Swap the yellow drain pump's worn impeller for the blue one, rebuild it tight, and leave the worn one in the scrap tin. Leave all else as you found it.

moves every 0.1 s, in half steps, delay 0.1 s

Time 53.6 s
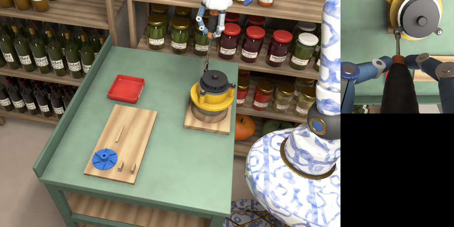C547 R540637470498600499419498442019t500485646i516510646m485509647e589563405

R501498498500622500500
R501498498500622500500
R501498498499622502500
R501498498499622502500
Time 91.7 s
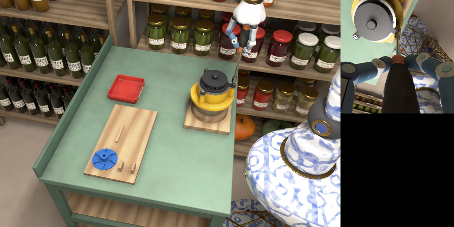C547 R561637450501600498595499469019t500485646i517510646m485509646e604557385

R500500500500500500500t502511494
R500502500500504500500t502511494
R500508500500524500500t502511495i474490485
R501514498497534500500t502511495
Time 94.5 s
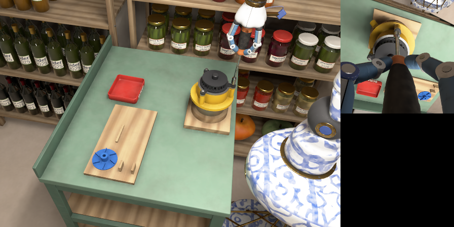C547 R561639450497600499479498402019t500485645i516510646m485509646e606557385

R498502499500426500500t502511495
R499502502500470500500t502511495
Rt502511495
R500502500t502511495
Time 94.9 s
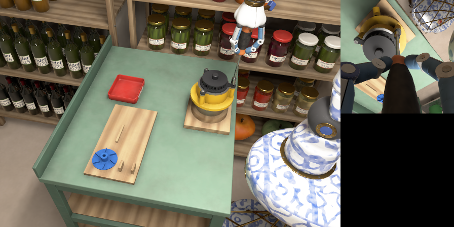C547 R561639450498600498512498401019t500485645i516510646m485509646e606557385

R500498500500502500500t502511495
R500486500500520500500t502511495
R500472500498544499500t502511495
R500466500498574499500t502511495
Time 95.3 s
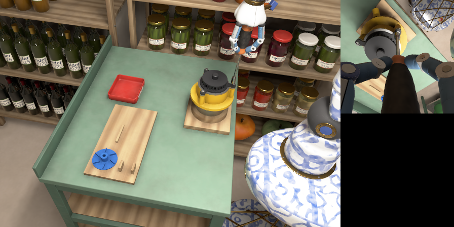C547 R561636450498600498496498400019t500485646i517510646m485509646e606557385

R497470497498598499500t502511494
R488480496497610497500t502511494
R478488492497612497500t502511494
R470496489497614497500t502511495
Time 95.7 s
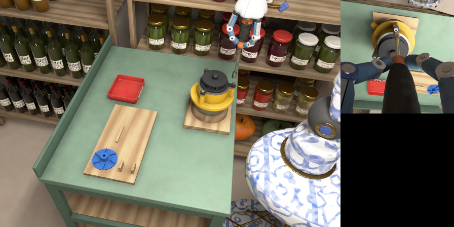C547 R559632449499600498428498430019t500485645i517510646m485509646e606557385

R469500488498612499500t502511495
R469500488498612499500t502511495
R469500488498612499500t502511495
R469502488498612499500t502511495
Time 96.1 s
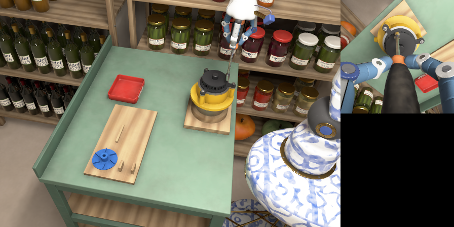C547 R552632447499600499400499504019t500485646i517510646m485509646e604557385

R469502488498612499500t502511495
R467500486498612499500t502511494
R467500486498612499500t502511494
R469500488500612497500t502511494
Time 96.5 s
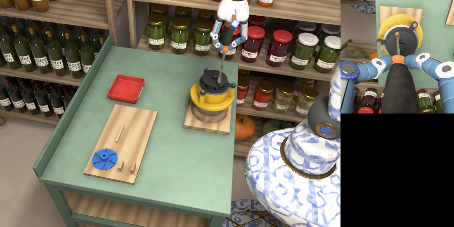C547 R545632444500600498435501576019t500485645i517510646m485509646e601558387

R469500488500612497500t502511495
R469500488501612498500t502511495
R469502488501612498500t502511495
R469502488501612498500t502511495
